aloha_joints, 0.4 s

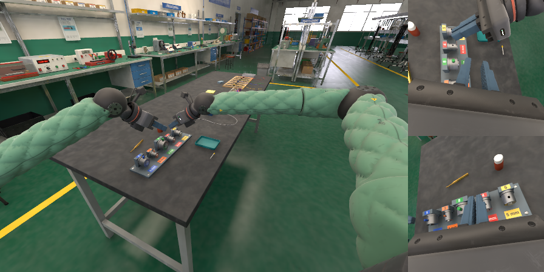R joints 98 56 -101 112 -101 34 28, 839 -169 115, 55 56 -62, 62 -77 -15, 4. L joints 75 30 -65 112 74 -64 15, 748 -108 166, 28 -68 -68, -90 -43 5, 21. Torso joints 511. Camera 146 -37 491, 78 -33 -53, -39 -92 0
[1.303, 0.527, -1.142, 1.953, 1.300, -1.110, 0.257, 0.19, 1.713, 0.977, -1.766, 1.949, -1.767, 0.587, 0.494, 0.03, 0.511]

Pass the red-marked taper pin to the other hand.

[1.381, 0.511, -1.173, 1.892, 1.368, -1.228, 0.200, 0.19, 1.705, 0.946, -1.782, 1.941, -1.930, 0.610, 0.516, 0.00, 0.513]
